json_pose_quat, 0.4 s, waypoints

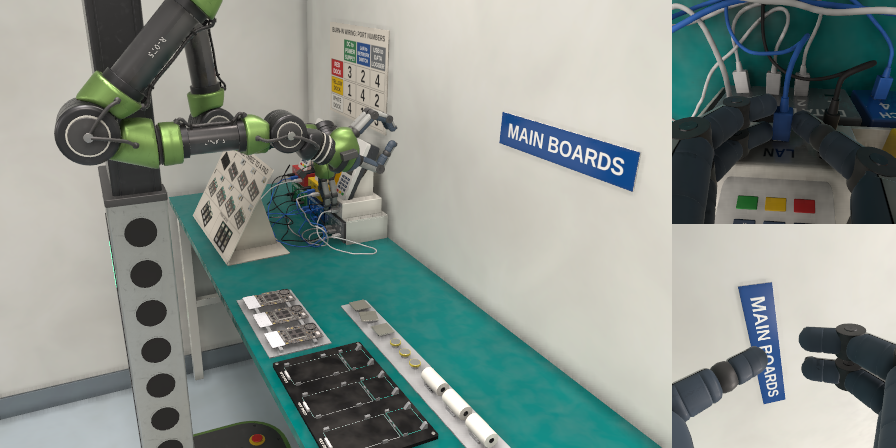R 388 -231 1263, 98 -4 20, -20 1 98, 21, tips 0 -20 129, 12 18 131, -12 19 131. L 465 333 910, 10 -5 -99, 6 100 -4, 11, tips 0 14 146, 12 -14 147, -12 -15 147. Base. Camera -187 -1300 1557, 36 85 -38, 92 -38 0
{"right": {"position": [0.388, -0.231, 1.263], "rotation": [0.557, 0.457, 0.440, 0.536], "gripper": 0.021, "thumb": [0.000, -0.020, 0.129], "index": [0.012, 0.018, 0.131], "middle": [-0.012, 0.019, 0.131]}, "left": {"position": [0.465, 0.333, 0.910], "rotation": [0.050, 0.028, 0.998, -0.024], "gripper": 0.011, "thumb": [0.000, 0.014, 0.146], "index": [0.012, -0.014, 0.147], "middle": [-0.012, -0.015, 0.147]}, "base": [0.000, 0.000, 0.000]}

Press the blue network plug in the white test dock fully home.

{"right": {"rotation": [0.557, 0.456, 0.440, 0.536]}, "left": {"position": [0.468, 0.332, 0.911], "gripper": 0.000, "thumb": [0.000, -0.004, 0.136], "index": [0.012, 0.000, 0.141], "middle": [-0.012, 0.000, 0.141]}}
